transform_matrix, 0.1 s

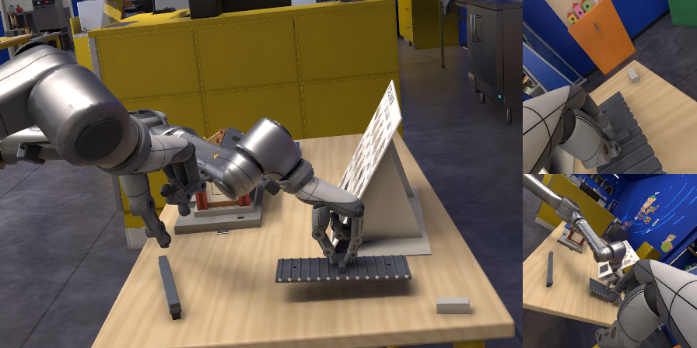R 589 -351 246, 12 25 -96, 40 87 28, 28, tips 14 20 134, 16 82 135, 7 47 81, -11 44 71. L 826 -49 43, 1 0 -100, -100 7 -1, 0, tips 16 -38 134, 18 -59 135, 7 -47 70, -11 -45 61. Base. Camera 702 -1209 536, 0 96 -27, 99 -3 -11
right matrix: -0.909 0.401 0.116 0.589 0.417 0.873 0.251 -0.351 0.000 0.277 -0.961 0.246; gripper: 0.028; thumb: 0.014 0.020 0.134; index: 0.016 0.082 0.135; middle: 0.007 0.047 0.081; ring: -0.011 0.044 0.071
left matrix: -0.074 -0.997 0.007 0.826 -0.997 0.074 0.004 -0.049 -0.005 -0.007 -1.000 0.043; gripper: 0.000; thumb: 0.016 -0.038 0.134; index: 0.018 -0.059 0.135; middle: 0.007 -0.047 0.070; ring: -0.011 -0.045 0.061
base: 0.000 0.000 0.000

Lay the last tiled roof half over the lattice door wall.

right matrix: -0.909 0.401 0.115 0.588 0.417 0.874 0.251 -0.316 0.000 0.276 -0.961 0.254; thumb: 0.013 0.020 0.133
left matrix: -0.153 -0.988 0.032 0.812 -0.988 0.153 0.001 -0.022 -0.006 -0.032 -0.999 0.066; thumb: 0.019 -0.066 0.121; index: 0.023 -0.030 0.120; middle: 0.007 -0.048 0.068; ring: -0.011 -0.046 0.060
